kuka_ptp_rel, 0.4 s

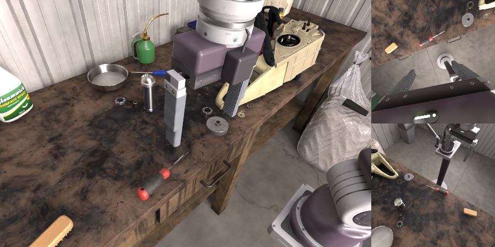R joints -38 -2 -1 102 0 78 44, 348 128 305, 2 2 -100, -11 -99 -2, 110. Camera 187 352 567, 47 -53 -70, -69 -72 7

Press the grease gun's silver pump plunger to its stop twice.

PTP_REL {A1 8.58, A2 7.55, A3 -7.28, A4 -6.09, A5 2.77, A6 -5.21, A7 -1.81}
